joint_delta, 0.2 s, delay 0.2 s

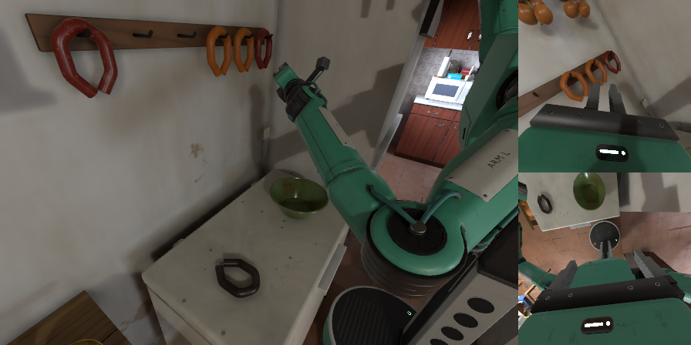R joints 155 25 -99 96 -29 103 -106, 344 -59 881, 0 0 -100, 0 -100 0, 110. L joints 41 59 -42 117 -46 2 -105, 635 197 626, 67 -71 22, -44 -61 -66, 18. Torso joints 945. Camera 281 870 734, 45 -72 -53, -83 -56 5

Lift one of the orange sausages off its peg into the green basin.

R500500500502500498500500 L739391245435729247439500 T501
